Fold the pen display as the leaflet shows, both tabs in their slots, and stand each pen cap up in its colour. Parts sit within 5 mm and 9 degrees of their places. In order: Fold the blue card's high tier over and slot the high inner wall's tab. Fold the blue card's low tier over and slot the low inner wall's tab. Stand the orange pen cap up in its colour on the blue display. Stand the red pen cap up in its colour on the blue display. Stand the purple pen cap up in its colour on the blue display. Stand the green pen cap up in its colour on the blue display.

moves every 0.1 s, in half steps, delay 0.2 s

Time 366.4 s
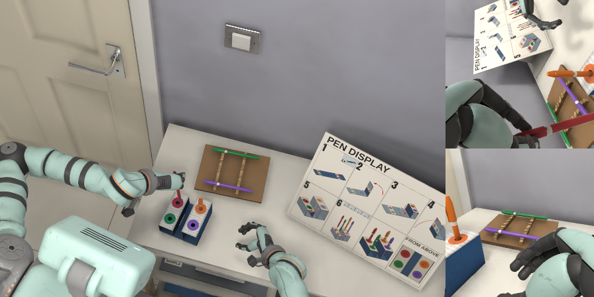C563 R525898390431571518525500597027t512519605i518559605m503559605e565869287 L481870421512578561401510506001t513471605i513453606m506462556e383844417

L497508495504504503500
hold
L497496499500500500500
L499496498
L501500497
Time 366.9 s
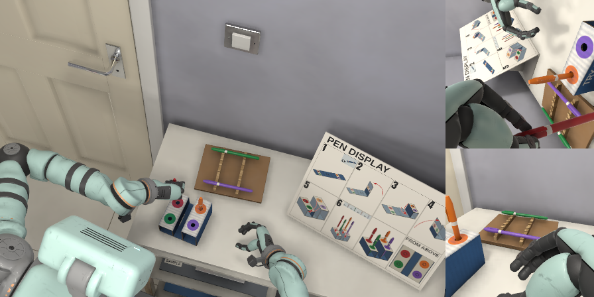C563 R525898390431571518525500597027t512519605i518559605m503559605e565869287 L481874418512572569401501516001t513471605i513453606m506462556e384845417

L505504497
L505506497
L504506498
L499506498
L497508499
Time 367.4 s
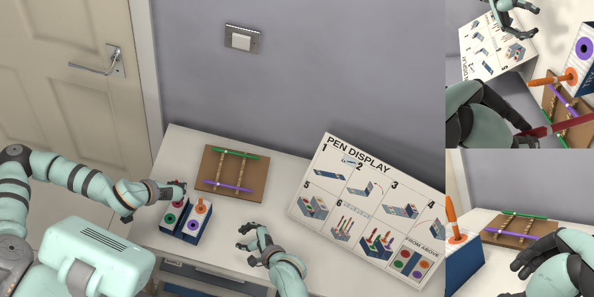C563 R525898390431571518525500597027t512519605i518559605m503559605e565869287 L482875417512572569401501516001t513471605i513453606m506462556e385846416

L497506499
hold
hold
hold
L498508496
L497522495501498497500
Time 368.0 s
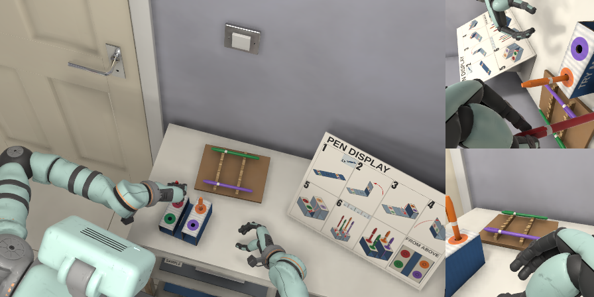C563 R525898390431571518525500597027t512519605i518559605m503559605e565869287 L482877417512572569401501516001t513471605i513453606m506462556e385848416

L495536496
L496544497502500499500
L497534499
L499516498
L499506498
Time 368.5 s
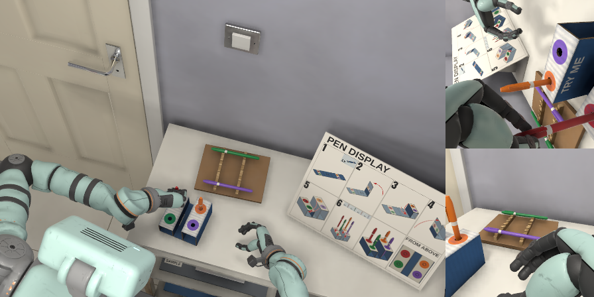C563 R525898390431571518525500597027t512519605i518559605m503559605e565869287 L482886417512571569401502516001t513471605i513453606m506462556e384854413

Le500494504
L497498499
hold
Lt501494499i501505499
Lt500498500i500502500
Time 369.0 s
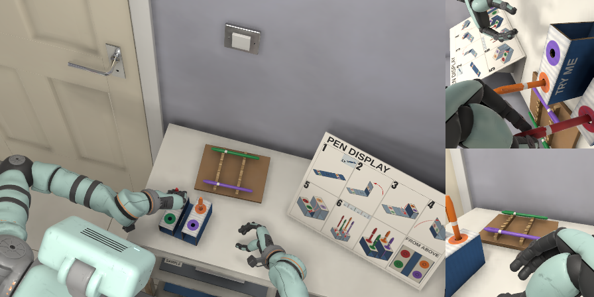C563 R525898390431571518525500597027t512519605i518559605m503559605e565869287 L482888417512571570401502516001t512471605i513453606m506462556e384854413

Lt500501500i500500499
Lt500502500i500499500
Lt501502499i500498499
Lt501502500i500497500
Lt500505500i499493500m500500501
Lt500506500i499492500m500501503
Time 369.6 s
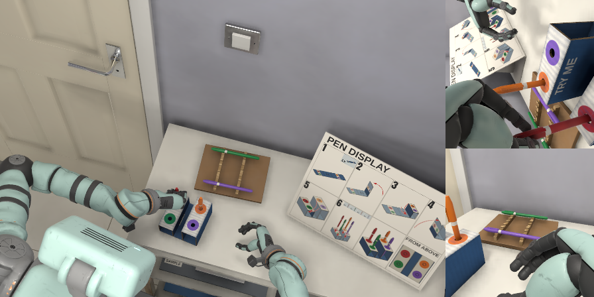C563 R525898390431571518525500597027t512519605i518559605m503559605e565869287 L482888417512571569401502516004t512473605i513451606m506462556e384854413

Lt500503500
Li500498499m500501503
Lm500501503
hold
L498492492m500500502
L495460464497498499500
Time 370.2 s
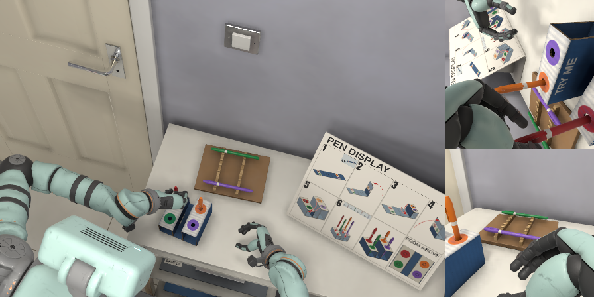C563 R525898390431571518525500597027t512519605i518559605m503559605e565869287 L482888417512571570401502516011t512478605i513444605m506464560e384854413

L492428441493494495500m500499501
L504422455479484486500
L518430484466472477500
L523440501460466471500
L523446510458464472500
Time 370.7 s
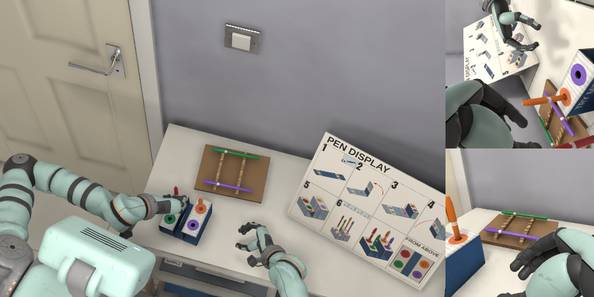C563 R525898390431571518525500597027t512519605i518559605m503559605e565869287 L481878409512574566401506512011t512478605i513444605m506464562e387854414

L523452513458464472500
L524456515459464469500
L519472519459464469500
L513490525460464471500
L507510535460466471500
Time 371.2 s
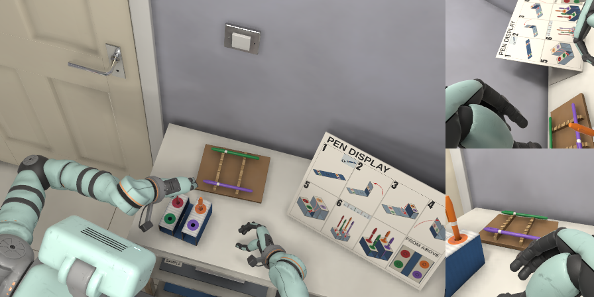C563 R525898390431571518525500597027t512519605i518559605m503559605e565869287 L489862410518592534410530468012t512478605i513444605m506463562e396856414

L503530541459466469500
L498550548459464469500e473550466
L492568554458464472500
L489580557458464472500
L491588561460464471500
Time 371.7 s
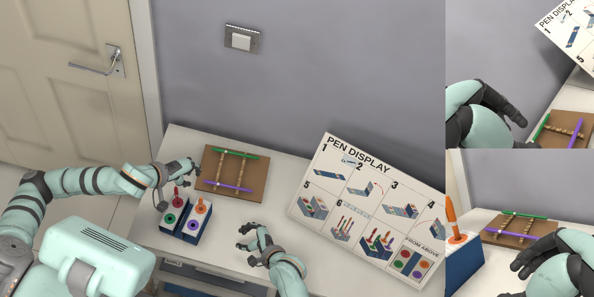C563 R525898390431571518525500597027t512519605i518559605m503559605e565869287 L492868420538592504437529428012t512478605i513444605m506463562e393866407

L490592562460464471500
L491590557460466471500
L505582540470474477500
L520568521484482486500
L525548505493490495500
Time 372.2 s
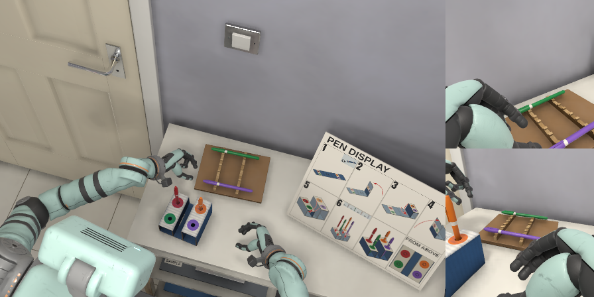C563 R525898390432571518525500597027t512519605i518559605m503559605e565869287 L491892436563576486471506405012t512478605i513444605m506463562e389880394

L523528497
L513512495
hold
L499496498
hold
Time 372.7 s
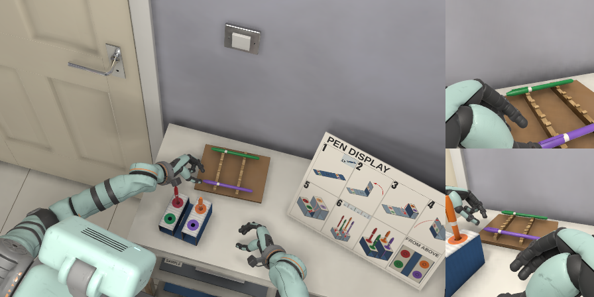C563 R525898390431571518525500597027t512519605i518559605m503559605e565869287 L497905439569571485479499402012t512478605i513444605m506463562e395884390

hold
hold
L512508496501500497500
L523522492
L523524492
L520518494
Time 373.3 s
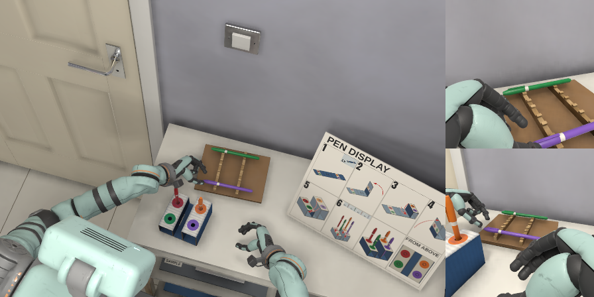C563 R525898390431571518525500597027t512519605i518559605m503559605e565869287 L499907438569570485479500402012t512478605i513444605m506463562e396885389

L514512497
L510508497
hold
hold
hold
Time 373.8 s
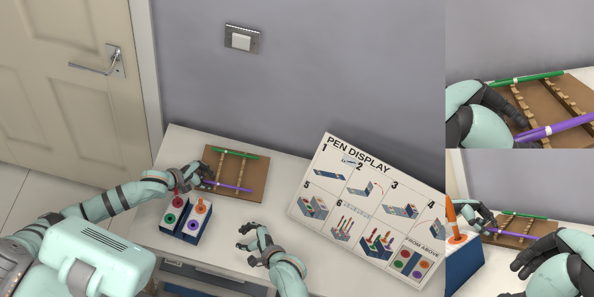C563 R525898390431571518525500597027t512519605i518559605m503559605e565869287 L504912437569570485479500402012t512478605i513444605m506463562e402885388

Lt501494499i500504500
hold
Lt500494500i500504500
Li500504500
Lt500502500i501504500
Li500504500
Li500505500
